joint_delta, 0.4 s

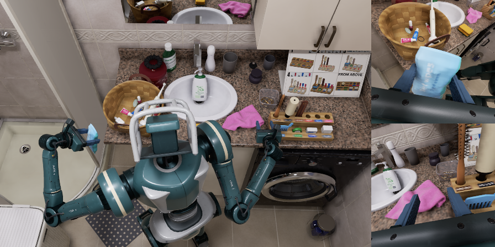R joints -53 -12 85 133 -83 47 -45, 100 -548 1000, 82 -46 -34, -49 -87 0, 56. L joints 28 48 -2 119 -78 92 -34, 397 200 1086, 14 -77 -63, -98 -18 0, 61. Torso joints 419. Base. Camera -460 182 2327, 48 -25 -84, -49 -87 -2

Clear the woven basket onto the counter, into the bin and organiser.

R551654425547304549709500 L501500500500501500500498
